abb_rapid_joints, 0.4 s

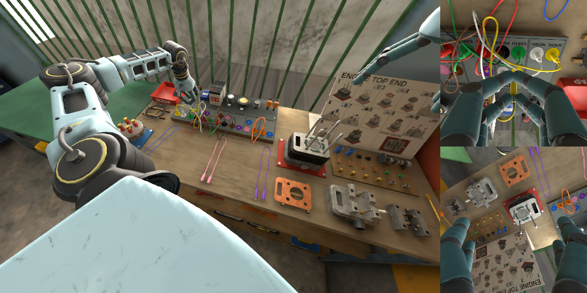R joints 126 -11 -127 24 -37 107 121, 547 -24 1226, 0 0 -100, 0 100 0, 112, tips 19 -66 131, 19 66 131, -19 66 131, -19 -66 131. L joints 100 87 -106 85 -94 74 116, 455 569 950, 18 9 -98, -46 89 0, 0, tips 19 6 130, 19 -6 130, -19 -8 131, -19 9 131. Torso joints 707. Base. Head 43 54. Camera 108 53 1398, 43 40 -81, 68 -74 0
T_ROB_R: MoveAbsJ [126.1,-11.2,-126.7,24.2,-37.3,106.9,121.5], vmax, fine, tool0;
T_ROB_R: g_MoveTo 111.7;
T_ROB_R: Set_thumb [18.6,-65.9,131.2];
T_ROB_R: Set_index [18.6,65.7,131.2];
T_ROB_R: Set_middle [-18.6,65.7,131.2];
T_ROB_R: Set_ring [-18.6,-65.7,131.2];
T_ROB_L: MoveAbsJ [100.4,87.0,-105.7,85.2,-94.2,74.3,116.3], vmax, fine, tool0;
T_ROB_L: g_MoveTo 0.0;
T_ROB_L: Set_thumb [18.5,5.7,130.5];
T_ROB_L: Set_index [18.6,-6.4,130.4];
T_ROB_L: Set_middle [-18.6,-8.4,131.3];
T_ROB_L: Set_ring [-18.6,9.0,131.4];
Set_torso [707.5];
Set_base [0.0,0.0,0.0];
Set_head [42.6,53.7];

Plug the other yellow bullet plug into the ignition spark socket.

T_ROB_L: MoveAbsJ [99.4,88.3,-105.6,85.5,-96.8,67.6,114.6], vmax, fine, tool0;
T_ROB_L: Set_thumb [18.5,1.8,128.4];
T_ROB_L: Set_index [18.6,0.0,127.4];
T_ROB_L: Set_middle [-18.6,0.6,127.3];
T_ROB_L: Set_ring [-18.6,0.7,128.1];
Set_base [0.0,-0.1,0.0];
